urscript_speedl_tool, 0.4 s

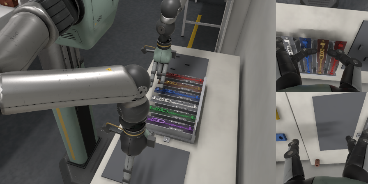R -9 639 396, 1 100 1, 32 -1 95, 126, tips 0 -76 145, 23 102 130, 0 74 147, -23 103 129. L 105 675 856, -1 100 -4, 32 4 95, 24, tips 0 22 129, 23 -99 132, 0 -19 131, -23 -98 133. Base. Camera 761, 0 67 74, 100 0 0

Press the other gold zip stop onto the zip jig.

speedl(in_tool([0.000, 0.000, 0.000, 0.00, 0.00, 0.00]), a=5) # right
rq_move(0) # right
set_thumb([0.000, 0.000, 0.000]) # right
set_index([0.000, 0.000, 0.000]) # right
set_middle([0.000, 0.000, 0.000]) # right
set_ring([0.000, 0.000, 0.000]) # right
speedl(in_tool([-0.015, -0.003, -0.224, -0.06, 0.01, -0.02]), a=5) # left
rq_move(202) # left
set_thumb([0.000, -0.003, 0.000]) # left
set_index([0.000, -0.003, -0.003]) # left
set_middle([0.000, 0.000, 0.000]) # left
set_ring([0.000, -0.003, -0.002]) # left
set_base([0.000, 0.000, 0.000])
